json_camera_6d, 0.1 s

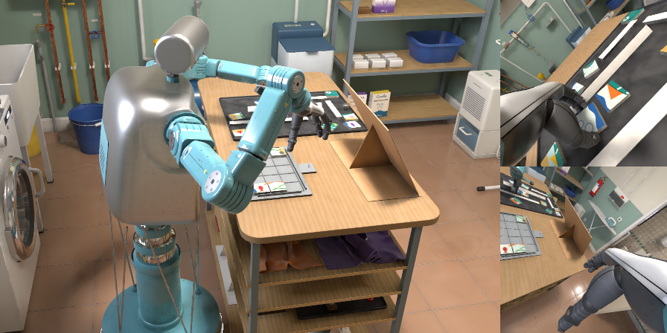R 146 -67 1450, -2 86 51, 75 -33 57, 96, tips 15 -12 123, 21 106 124, 4 106 125. L 67 -235 2362, -2 86 52, 5 52 -86, 50, tips 15 -15 124, 24 -79 125, 7 -80 125. Base. Camera 1050, 2 -86 -52
{"right": {"position": [0.146, -0.067, 1.450], "rotation": [-0.657, -0.399, 0.640, 0.754, -0.325, 0.571], "gripper": 0.096, "thumb": [0.015, -0.012, 0.123], "index": [0.021, 0.106, 0.124], "middle": [0.004, 0.106, 0.125]}, "left": {"position": [0.067, -0.235, 2.362], "rotation": [0.999, -0.013, 0.052, 0.051, 0.516, -0.855], "gripper": 0.050, "thumb": [0.015, -0.015, 0.124], "index": [0.024, -0.079, 0.125], "middle": [0.007, -0.080, 0.125]}, "base": [0.000, 0.000, 0.000]}

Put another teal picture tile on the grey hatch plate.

{"right": {"position": [0.147, -0.067, 1.450], "rotation": [-0.657, -0.399, 0.640, 0.754, -0.325, 0.571], "gripper": 0.096, "thumb": [0.015, -0.012, 0.123], "index": [0.021, 0.106, 0.124], "middle": [0.004, 0.106, 0.125]}, "left": {"position": [0.082, -0.239, 2.342], "rotation": [0.992, 0.077, -0.097, -0.123, 0.510, -0.852], "gripper": 0.035, "thumb": [0.015, -0.025, 0.123], "index": [0.023, -0.073, 0.124], "middle": [0.007, -0.075, 0.124]}, "base": [0.000, 0.000, 0.000]}
